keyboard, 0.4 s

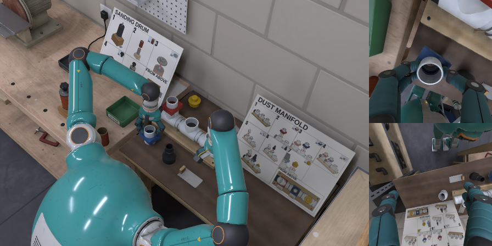R 139 1140 772, 0 100 0, -62 0 78, 126, tips 0 -75 146, 12 74 147, -12 74 147. L -86 1404 1140, -3 100 1, 95 3 -31, 38, tips 0 29 145, 12 -27 146, -12 -26 146. Base. Camera 1478, 3 76 65, 100 -4 0

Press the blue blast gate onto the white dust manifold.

L> d29 r55 s5 e18 x15
